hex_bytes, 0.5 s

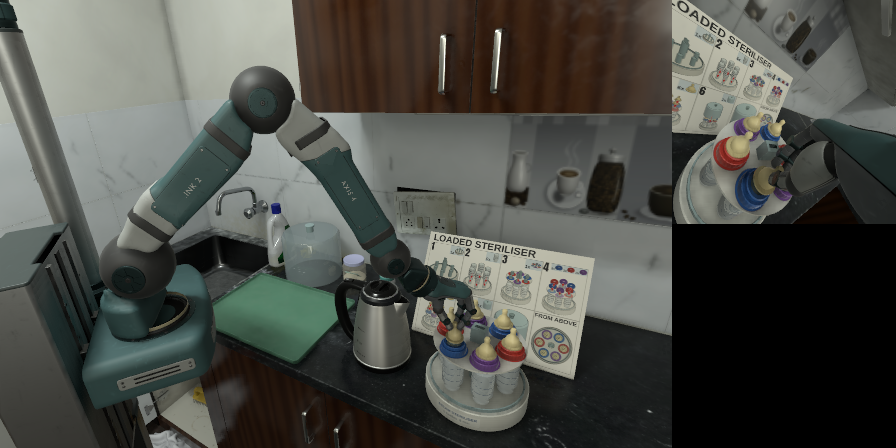R 218 527 682, 15 99 3, 98 -15 16, 4, tips 16 37 125, 24 57 125, 7 56 125. Base. Camera 752, -3 38 92, 100 7 0

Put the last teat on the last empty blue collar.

7EC7EE878800800800FFF800800800800800800800800800800800800
